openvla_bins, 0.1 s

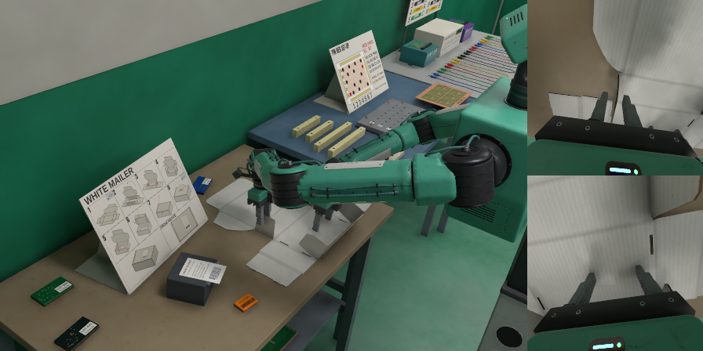R 197 156 1960, -16 82 56, 57 -39 73, 75. L 0 138 1865, 0 88 47, 57 -39 72, 28. Base. Camera 1152, 9 -85 -52

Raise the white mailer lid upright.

128 128 128 128 128 128 174 128 128 128 128 128 128 64 128 128 128
